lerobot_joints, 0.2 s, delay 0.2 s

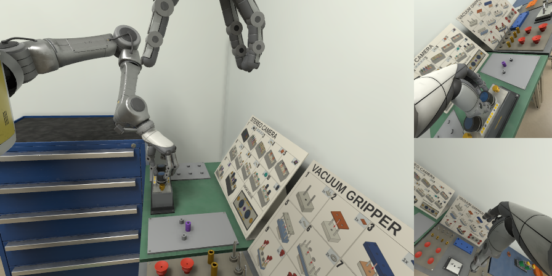R joints 81 84 -39 98 -93 92 -146, 569 -335 499, 0 0 -100, 100 0 0, 104, tips 9 -10 133, 25 112 135, 7 113 135, -11 113 131. L joints 94 59 -128 132 11 -43 107, 527 125 108, 1 1 -100, -88 48 0, 24, tips 15 -29 134, 26 -70 135, 6 -70 135, -11 -45 61. Torso joints 792. Base. Camera 516 -672 509, 19 93 -32, 98 -18 4
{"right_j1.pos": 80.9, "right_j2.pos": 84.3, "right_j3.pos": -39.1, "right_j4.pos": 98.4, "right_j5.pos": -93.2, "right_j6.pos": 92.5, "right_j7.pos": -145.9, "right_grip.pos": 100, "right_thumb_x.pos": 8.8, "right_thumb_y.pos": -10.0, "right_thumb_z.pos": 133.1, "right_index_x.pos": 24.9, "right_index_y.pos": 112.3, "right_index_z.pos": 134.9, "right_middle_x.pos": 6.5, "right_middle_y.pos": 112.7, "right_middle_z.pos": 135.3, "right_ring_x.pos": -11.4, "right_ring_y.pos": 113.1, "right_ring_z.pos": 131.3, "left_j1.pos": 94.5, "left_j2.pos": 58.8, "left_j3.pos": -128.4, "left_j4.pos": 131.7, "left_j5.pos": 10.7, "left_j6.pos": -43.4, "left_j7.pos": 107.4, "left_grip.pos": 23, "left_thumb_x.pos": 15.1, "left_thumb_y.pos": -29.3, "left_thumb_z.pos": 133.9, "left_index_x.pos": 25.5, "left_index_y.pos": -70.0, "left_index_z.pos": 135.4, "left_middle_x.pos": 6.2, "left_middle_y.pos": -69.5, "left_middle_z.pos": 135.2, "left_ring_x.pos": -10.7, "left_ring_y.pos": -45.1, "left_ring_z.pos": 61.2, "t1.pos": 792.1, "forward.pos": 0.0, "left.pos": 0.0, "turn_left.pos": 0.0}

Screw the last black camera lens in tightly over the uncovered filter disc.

{"right_j1.pos": 80.9, "right_j2.pos": 84.3, "right_j3.pos": -39.2, "right_j4.pos": 98.4, "right_j5.pos": -93.2, "right_j6.pos": 92.5, "right_j7.pos": -145.9, "right_grip.pos": 100, "right_thumb_x.pos": 8.8, "right_thumb_y.pos": -9.9, "right_thumb_z.pos": 133.1, "right_index_x.pos": 24.9, "right_index_y.pos": 112.2, "right_index_z.pos": 134.9, "right_middle_x.pos": 6.5, "right_middle_y.pos": 112.7, "right_middle_z.pos": 135.4, "right_ring_x.pos": -11.4, "right_ring_y.pos": 113.0, "right_ring_z.pos": 131.4, "left_j1.pos": 99.4, "left_j2.pos": 58.4, "left_j3.pos": -134.6, "left_j4.pos": 113.5, "left_j5.pos": 1.5, "left_j6.pos": 9.1, "left_j7.pos": 74.3, "left_grip.pos": 9, "left_thumb_x.pos": 15.1, "left_thumb_y.pos": -45.4, "left_thumb_z.pos": 129.9, "left_index_x.pos": 25.0, "left_index_y.pos": -62.4, "left_index_z.pos": 133.3, "left_middle_x.pos": 6.4, "left_middle_y.pos": -60.9, "left_middle_z.pos": 132.2, "left_ring_x.pos": -10.7, "left_ring_y.pos": -47.1, "left_ring_z.pos": 60.2, "t1.pos": 792.1, "forward.pos": 0.0, "left.pos": 0.0, "turn_left.pos": 0.0}
